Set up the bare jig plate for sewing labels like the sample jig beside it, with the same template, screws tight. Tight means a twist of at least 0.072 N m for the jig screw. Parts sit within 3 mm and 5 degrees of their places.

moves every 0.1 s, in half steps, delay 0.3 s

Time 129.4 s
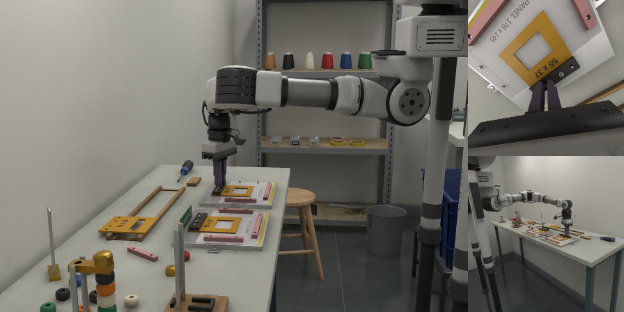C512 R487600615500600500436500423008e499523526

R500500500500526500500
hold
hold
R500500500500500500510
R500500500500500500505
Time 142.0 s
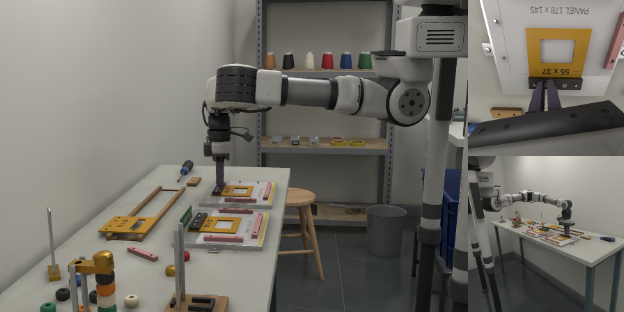C512 R486601614500600500500500400007e499523526

R500500500500612500500
R500500500500604500500
R500500500500566500500
hold
hold
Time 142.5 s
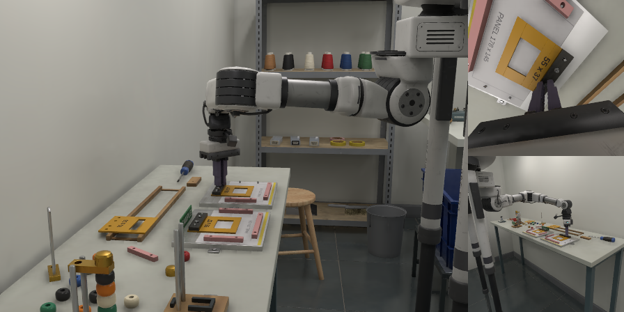C512 R487601614500600500415500447008e499524526

hold
R500500500500500500510
R500500500500500500505
hold
hold
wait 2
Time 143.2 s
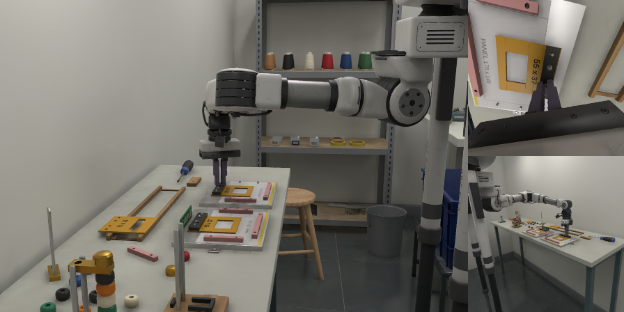C512 R487601614500600500404500474007e499524526

R500496500
R500488500
R500486500
hold
hold
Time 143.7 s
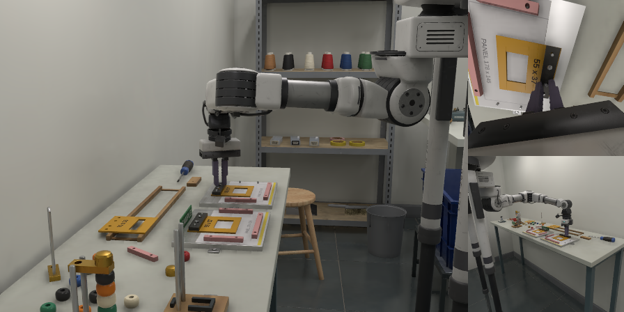C512 R487600614500600500404500473012e499524526

hold
R491490486497494500533
R478478471497482500500
R464474448494458497500
R452480432491436494500
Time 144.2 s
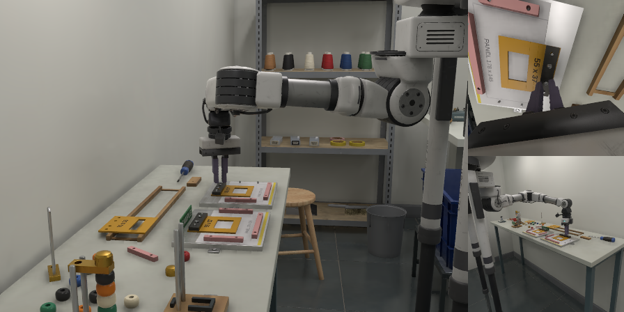C512 R487599614500600500404500473012e499523526

R449484426490424493500
R451488427491420492500
R453490427491420489500
R456492427493420487500
R459494427494420489500
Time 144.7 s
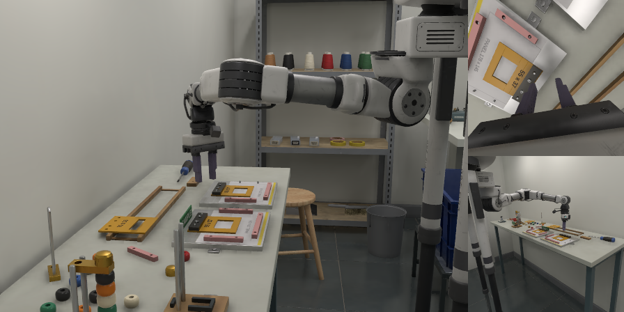C512 R476593599506600494428500430044e501519518

R462496427497420489500
R463496426498420487500
R465496427501420487500
R468496427501420487500
R472496426504422487500
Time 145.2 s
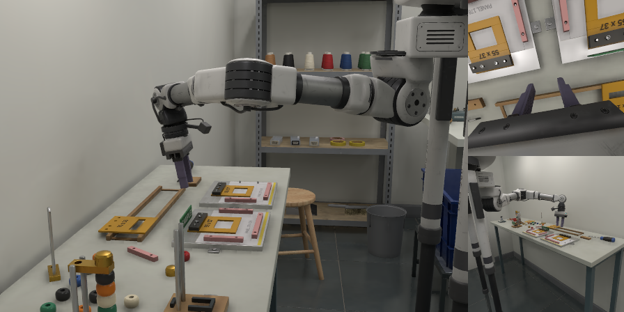C512 R465591579520598499494500400045e504519507

R475498425505422489500
R476498424508420491500
R479498421508420491500
R483498420511420491500
R484498421511420494500
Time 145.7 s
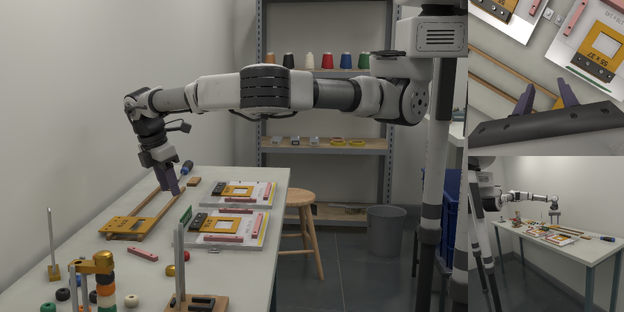C512 R457590560524595519563500422045e511521492

R487500418513420496500e571494427
R490500418513420498500
R493500415513420498500
R494500414513422501500
R496502410513422504500
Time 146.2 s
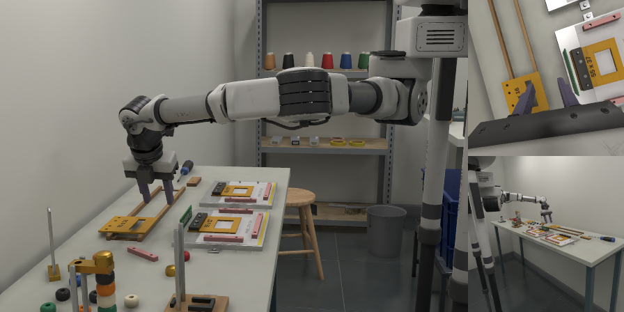C512 R453590538506591541599500485045e526522473

R498504407511420505500
R500506405511422505500
R501508409509438506500
R501512421506456506500
R501518450503476503500
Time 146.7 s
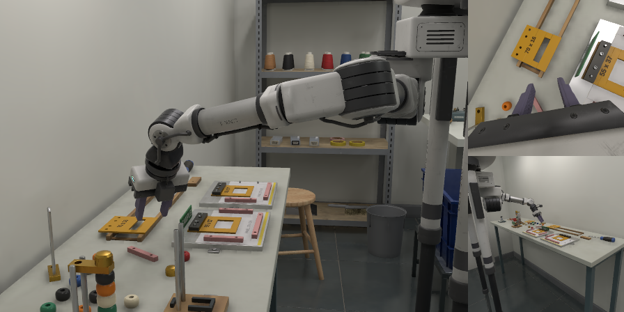C512 R452591514471585543583500555045e549518458

R500522477
R499518496
R499512499
hold
R500502500
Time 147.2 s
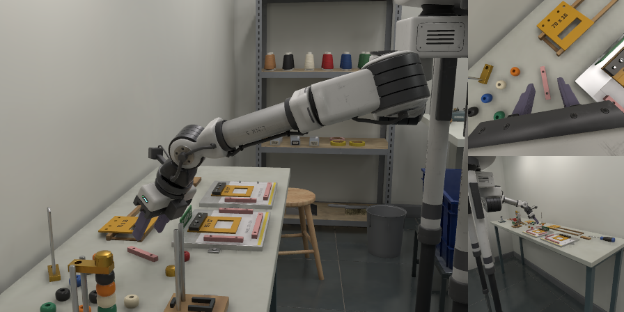C512 R452595500458583537565500576045e559516454

hold
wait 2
R496508501500500500479
R490518504
R486528506
R486532506
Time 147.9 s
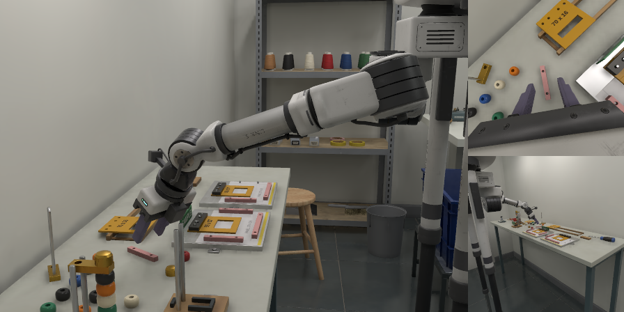C512 R452596500458583537565500576045e559517454

R487530504
R490524504
R496518504
R497510503
R497506500
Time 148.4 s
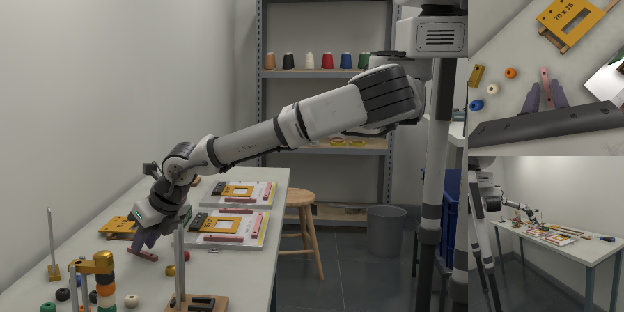C512 R448603502458583537565500576024e555521455

hold
R500500500
hold
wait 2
R500500500500502500475
hold
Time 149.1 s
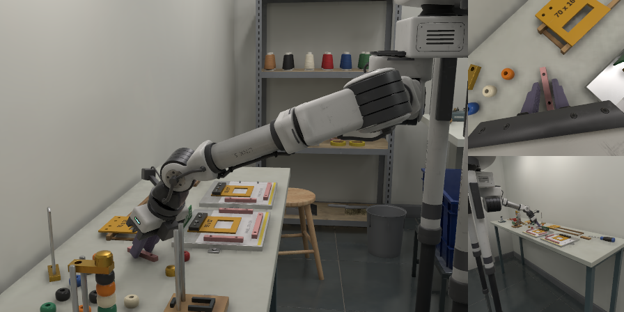C512 R448605502458583537565500576024e553523455

R500500500500500500500
hold
R500500500
hold
hold
Re508528494
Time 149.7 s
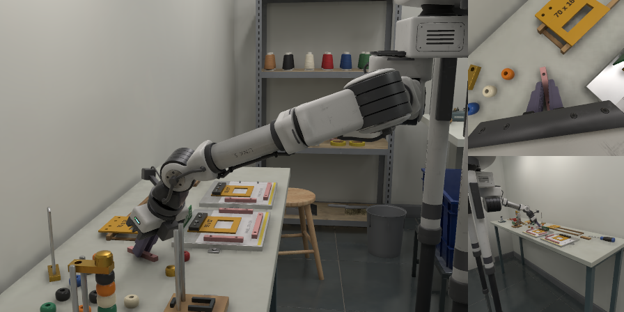C512 R448605502458583537565500576011e553523455

Re515556490
hold
hold
hold
R500496500
R500488500
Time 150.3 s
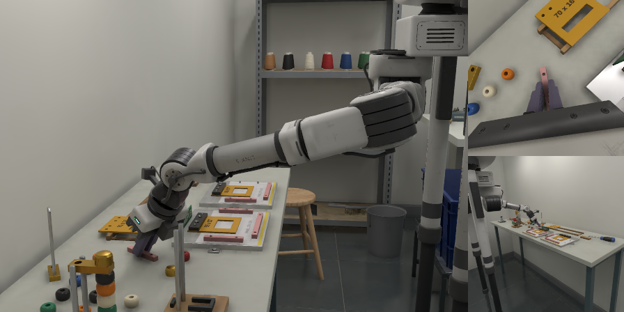C512 R448605502458583537566500576011e555530454

R507476498500496500500
R525462494500488500500
R548450488500476500500
R570446482500460500500
R587450479500448500500e615554470
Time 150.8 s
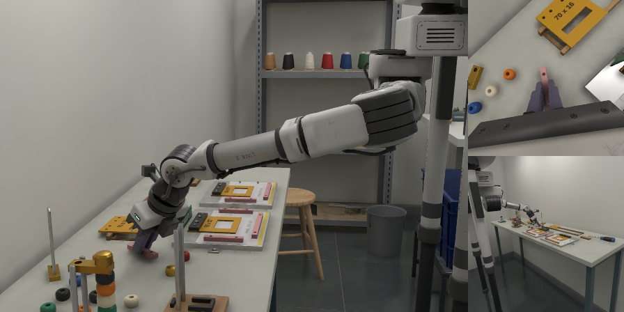C512 R448603502458583536565500576011e556528454

R593456479500444500500
R583458472501444501500e610578481
R565470482500462500500e569528495
R539488491500480500500e541510498
R515496495500492500500
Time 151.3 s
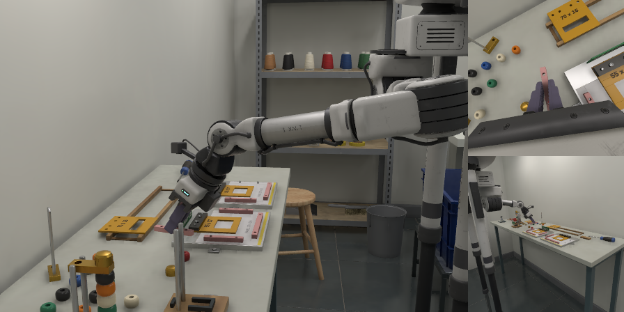C512 R467590498447583519533500594011e579525449

hold
hold
R500500500
hold
B499498500
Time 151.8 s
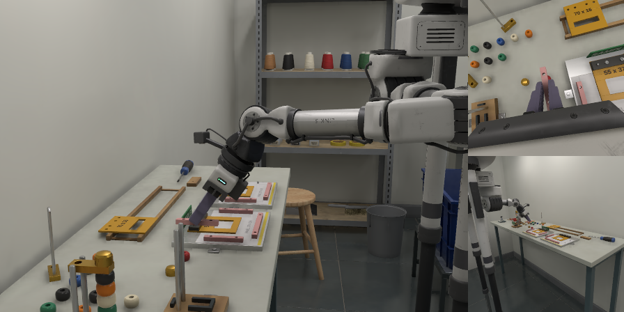C512 R476586495444583509515500599011e589528448

B499495500
B499491500
B500488500
B499485500
B499482500
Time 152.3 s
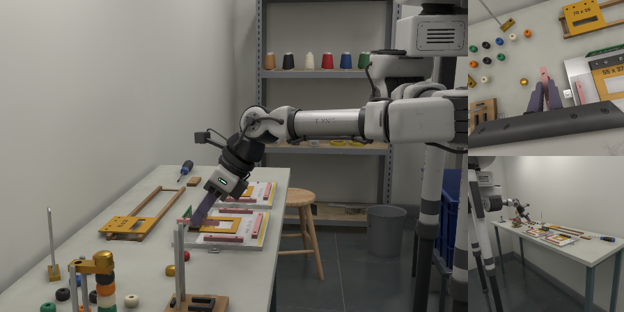C512 R477586496444583509515500599011e589528449

B498479500
B498476501
B498474501
B498471500
B498468500
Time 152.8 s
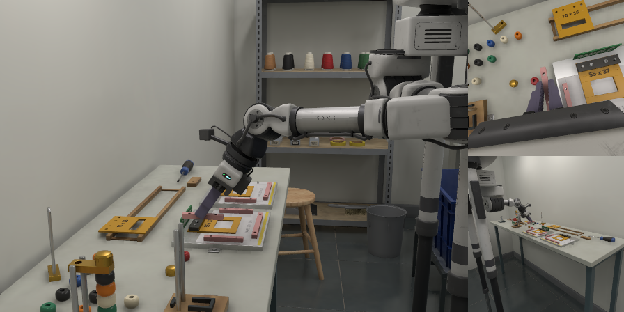C512 R479586506444583509515500599011e591528457

B498466500
B498464501
B498462501
B497460501
B497459500
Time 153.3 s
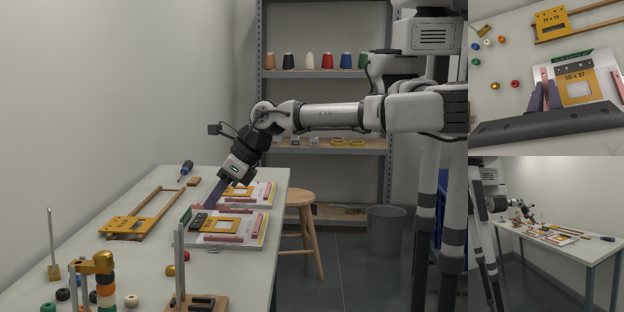C512 R482586521444583509515500599011e595528472

B497457500
B497456500
B497455501
B497454501
B497454501
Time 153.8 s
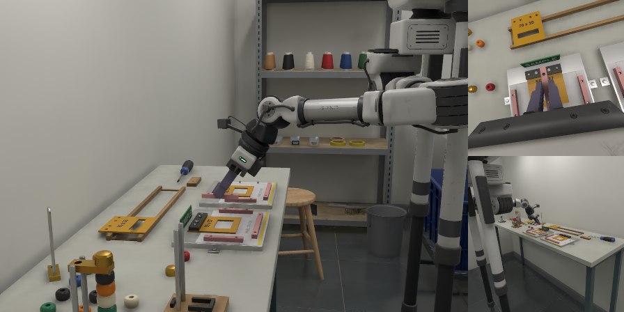C512 R487586542444583508515500599011e599528493

B497454500
B497453500
B496453500
B496454501
B497455501
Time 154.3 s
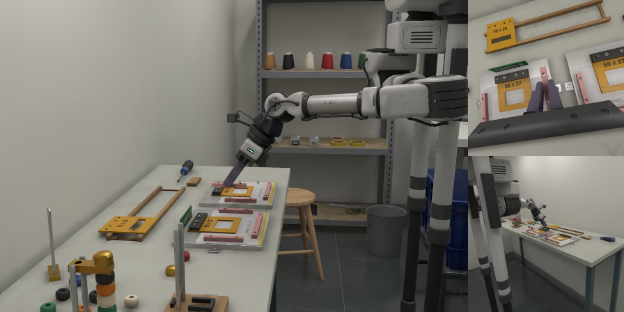C512 R492586566444583508515500599011e604528517

B497456501
B497457500
B497458500
B498460500
B498461501
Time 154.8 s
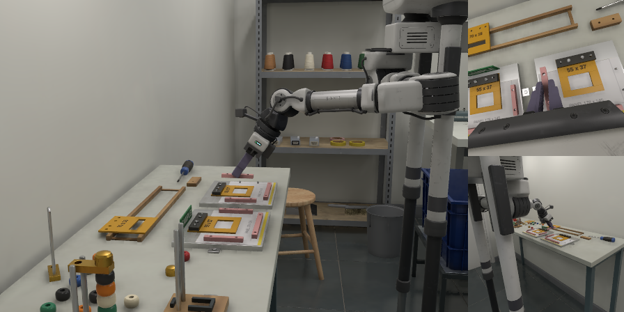C512 R497586589444583508514500599011e610528541

B498463501
B497465501
B497468500
B498471500
B498473500
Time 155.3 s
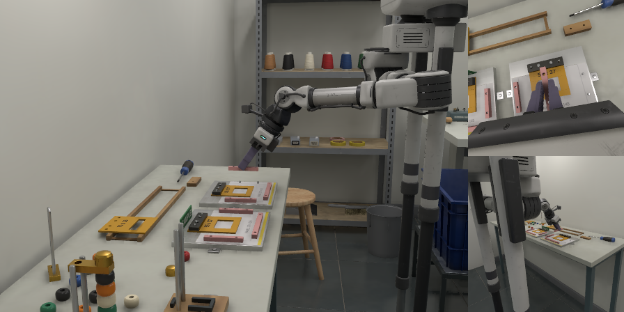C512 R501586609444583508514500599011e614528561

B498475500
B499478500
B499482500
B499485501
B499488501
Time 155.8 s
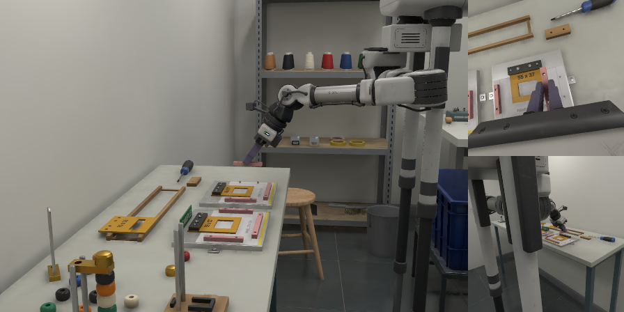C512 R505586624444583508514500599011e618528576

B499490500
B500494500
hold
hold
hold
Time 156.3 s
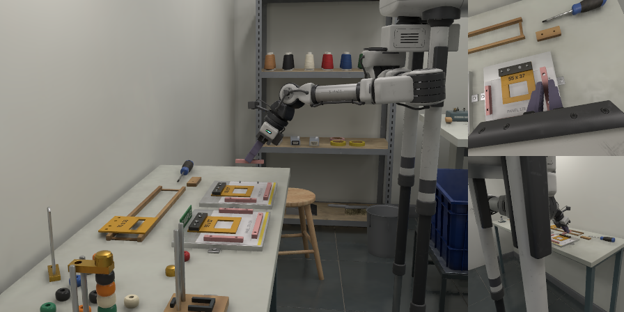C512 R506586630444583508514500599011e619528584

hold
hold
hold
R501514501
R503528503
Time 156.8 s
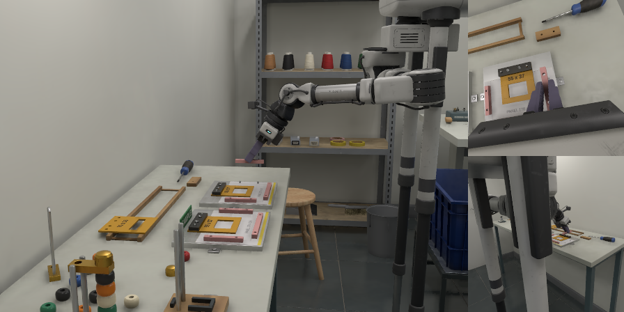C512 R506586630444583508514500599011e619528584

R501542504
R501548504
R501540501
R501528499
R501516499
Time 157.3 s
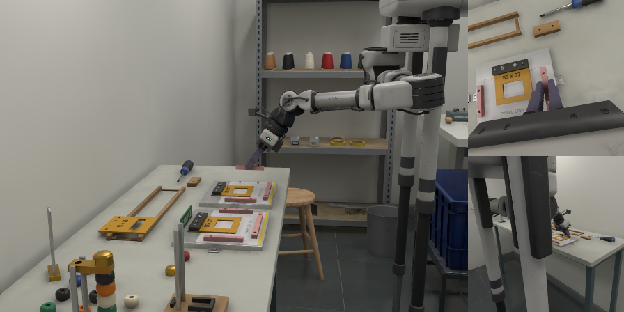C512 R506593631444583508514500599011e619531584

R500510500
hold
R500502500
hold
hold
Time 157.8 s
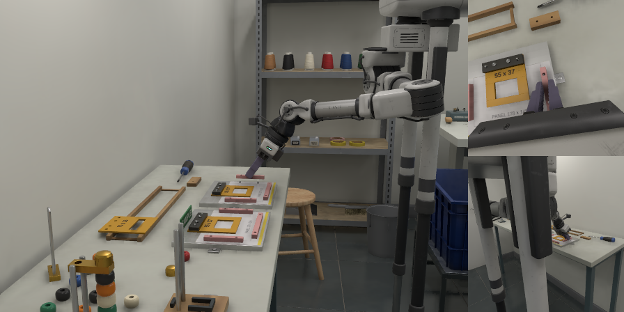C512 R507598631444583508514500599011e619536584

hold
R497502500
R496506501
R496508501
R496508501
R499510501
R500512500
R500512500
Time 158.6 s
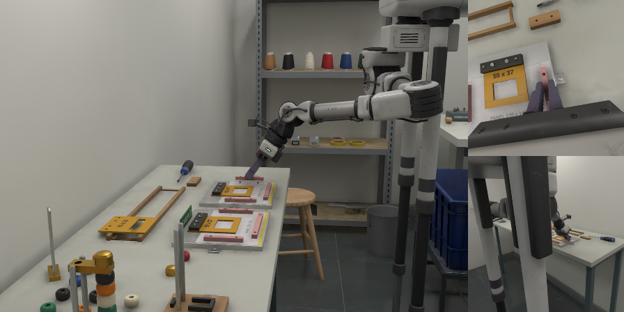C512 R506600631444583508514500599011e618537585

R500510500
R501508501
hold
hold
R500506500501500499513
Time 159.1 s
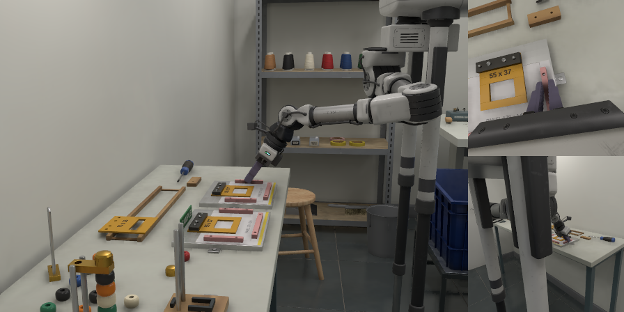C512 R506602631444583508514500599011e618538585

hold
hold
hold
hold
R500504503
hold
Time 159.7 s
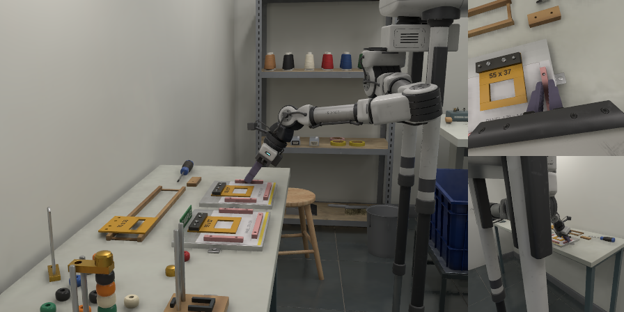C512 R506602631444583508514500599011e618539585

hold
R500492503500502500537
R497480506500498500500
R481462520500486503500
R461452540500470506500
R442458558500450511500
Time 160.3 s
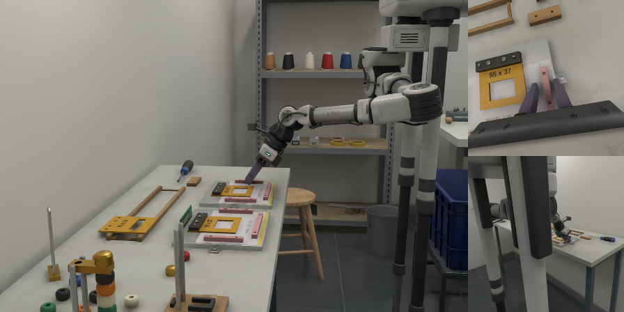C512 R506602631445583508515500599037e618538585

R430470569499434516500
R428478572496426518500
R426484571493424519500
R428490572492424514500e307492605
R429494573490424513500e310444631
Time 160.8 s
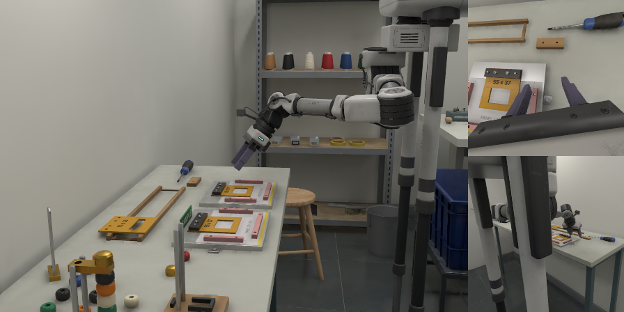C512 R495592643440579488481500598060e597543587

R428492572487424513500e329418652
R429494571486426512500e356424672
R433494569486434509500e389444676
R439496566487440507500
R444502560490448504500
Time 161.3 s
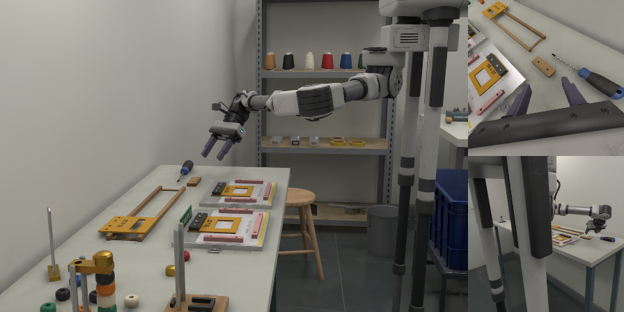C512 R476590661454568443423501563060e548537616

R450510555493458502500
R460514542494472500500
R478518523
R492522506e495456540
R496516499
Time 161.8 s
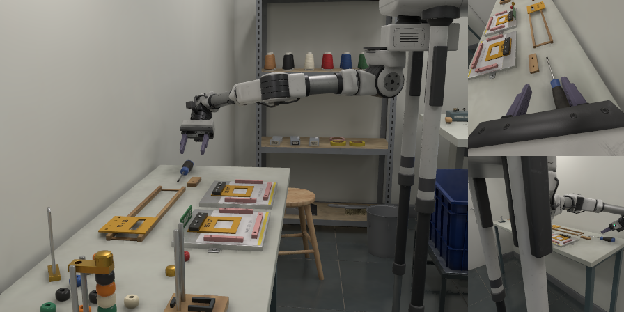C512 R460589677488559420401500515060e528535660

R497506497500500503500
hold
hold
hold
hold
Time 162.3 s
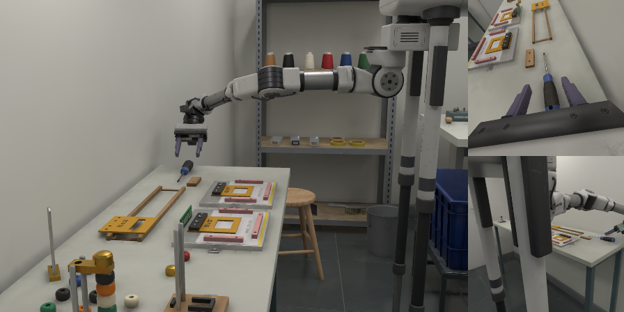C512 R457593680492557418401500510060e527531672

hold
R500510497501500499486
R498520493
R497528492500500500500
R497534492
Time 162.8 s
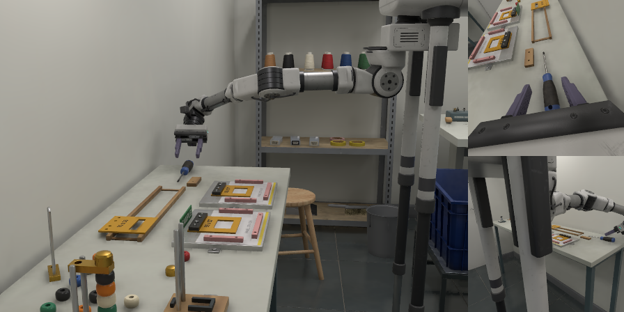C512 R457593680491557418401500510060e527531671

R498536493
R500534494
R500524497
R499516499
hold
